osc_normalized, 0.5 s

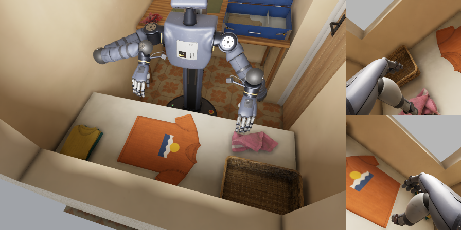R 430 -160 283, 17 0 -99, 99 0 17, 70, tips 15 5 124, 21 89 125, 4 89 125, -12 90 122, -28 92 108. L 500 350 270, 0 0 -100, -100 0 0, 96, tips 15 12 123, 21 -106 124, 4 -106 125, -13 -107 122, -28 -104 102. Base. Camera 1087 228 1110, -53 -20 -82, -27 96 -6

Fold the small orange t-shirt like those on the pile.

[0.290, -0.099, -0.134, -0.005, 0.045, 0.000, -0.45, 0.000, 0.000, 0.000, 0.000, 0.000, 0.000, 0.000, 0.000, 0.000, 0.000, 0.000, 0.000, 0.000, 0.000, 0.000, 0.185, -0.261, -0.117, 0.000, 0.000, 0.000, -1.00, 0.001, -0.019, 0.007, 0.000, 0.021, 0.007, 0.000, 0.018, 0.000, 0.000, 0.026, 0.000, 0.000, 0.014, 0.007, 0.000, 0.000, -0.001]
